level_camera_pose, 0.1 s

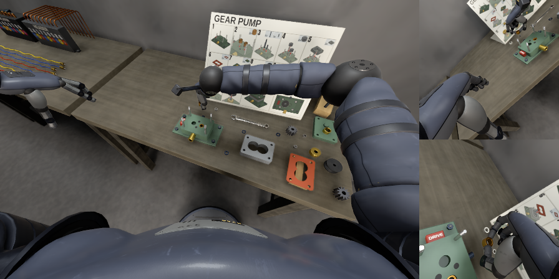R -33 455 456, 1 100 2, -26 -2 96, 6, tips 18 32 106, 19 61 108, 7 45 62, -10 42 56, -22 42 51. L -391 313 290, 0 100 0, -52 0 -86, 96, tips 15 12 123, 21 -106 124, 4 -106 125, -13 -107 122, -28 -104 102. Base. Head 1 58. Camera 1406, 0 85 52, 100 0 0
R492614364501600502474498596006t500500500i500500500m500500500r500500500l500500500 L402578323500600500448500414096t500500500i500500500m500500500r500500500l500500500 B500500500 E500500

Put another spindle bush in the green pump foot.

R491613360502600503489497599000t501510495i501490495l501499501
